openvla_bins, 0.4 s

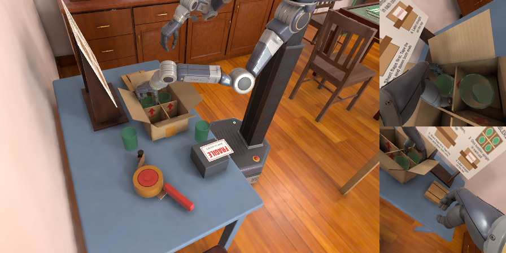R -104 -414 1266, -6 69 72, -84 35 -41, 18, tips 15 31 124, 24 64 126, 6 63 125, -10 40 66, -21 39 60. L -194 -117 1119, -9 71 70, 88 39 -28, 64, tips 15 -7 125, 24 -86 125, 7 -86 126, -10 -43 56, -22 -42 51. Base. Camera 825, 7 -69 -72

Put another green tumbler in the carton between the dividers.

128 128 128 128 128 128 47 128 128 128 128 128 128 128 128 128 128 128 128 128 128 128 131 98 96 128 128 128 230 128 136 128 128 120 128 128 118 127 128 128 132 128 130 132 128 128 128
